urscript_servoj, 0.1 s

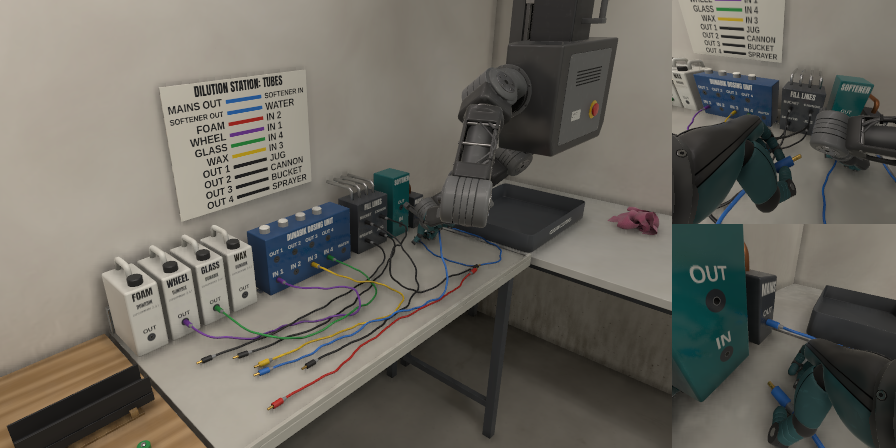R joints 29 1 -83 63 -2 -96 166, 433 -18 -2, 40 5 -91, 11 -99 -1, 32, tips 16 15 107, 16 80 107, 6 44 75, -10 40 66. L joints -40 54 -41 139 -49 -54 130, 235 145 163, 31 -52 -80, -86 -51 -1, 2, tips 19 -34 106, 18 -57 107, 6 -45 62, -10 -44 55. Torso joints 546. Base. Camera -599 1339 789, 68 -62 -39, -68 -73 -3
servoj([0.5138, 0.0089, -1.4432, 1.0972, -0.0430, -1.6753, 2.8974]) # right
rq_move(170) # right
set_thumb([0.016, 0.015, 0.107]) # right
set_index([0.016, 0.080, 0.107]) # right
set_middle([0.006, 0.044, 0.075]) # right
set_ring([-0.010, 0.040, 0.066]) # right
servoj([-0.6984, 0.9421, -0.7150, 2.4207, -0.8575, -0.9416, 2.2669]) # left
rq_move(249) # left
set_thumb([0.019, -0.034, 0.106]) # left
set_index([0.018, -0.057, 0.107]) # left
set_middle([0.006, -0.045, 0.062]) # left
set_ring([-0.010, -0.044, 0.055]) # left
set_torso([0.546])
set_base([0.000, 0.000, 0.0000])

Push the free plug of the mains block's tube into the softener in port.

servoj([0.5126, 0.0079, -1.4440, 1.1004, -0.0428, -1.6811, 2.8960]) # right
rq_move(161) # right
set_thumb([0.015, 0.009, 0.105]) # right
set_index([0.016, 0.078, 0.107]) # right
servoj([-0.7013, 0.9456, -0.7137, 2.4227, -0.8585, -0.9423, 2.2688]) # left
rq_move(255) # left
set_thumb([0.020, -0.043, 0.102]) # left
set_index([0.020, -0.049, 0.103]) # left
set_middle([0.006, -0.045, 0.063]) # left
